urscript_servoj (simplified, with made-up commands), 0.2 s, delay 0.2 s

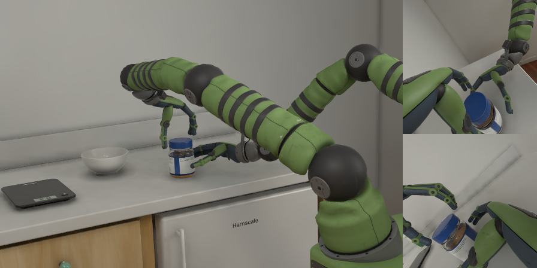R joints -24 66 -2 83 -12 -37 72, 792 217 47, 29 92 -26, 95 -30 0, 103, tips 15 -18 143, 23 100 144, 6 100 144. L joints 10 55 8 41 20 74 -86, 809 250 122, 5 -17 -98, -29 94 -17, 101, tips 15 16 143, 23 -100 144, 6 -100 144. Torso joints 454. Camera -1008 1093 566, 87 -44 -21, -46 -89 -5
right: servoj([-0.4131, 1.1507, -0.0398, 1.4476, -0.2011, -0.6458, 1.2520])
right: rq_move(33)
right: set_thumb([0.015, -0.018, 0.143])
right: set_index([0.023, 0.100, 0.144])
right: set_middle([0.006, 0.100, 0.144])
left: servoj([0.1797, 0.9657, 0.1412, 0.7092, 0.3566, 1.2997, -1.4929])
left: rq_move(37)
left: set_thumb([0.015, 0.016, 0.143])
left: set_index([0.023, -0.100, 0.144])
left: set_middle([0.006, -0.100, 0.144])
set_torso([0.454])

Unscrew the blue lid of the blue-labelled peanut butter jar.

right: servoj([-0.4436, 1.2264, -0.0369, 1.3360, -0.1542, -0.6109, 1.2291])
right: rq_move(59)
right: set_thumb([0.015, -0.013, 0.144])
right: set_index([0.023, 0.092, 0.144])
right: set_middle([0.006, 0.092, 0.144])
left: servoj([0.1940, 0.9680, 0.1463, 0.7564, 0.3587, 1.2579, -1.5212])
left: rq_move(36)
left: set_thumb([0.015, 0.017, 0.143])
left: set_index([0.023, -0.099, 0.144])
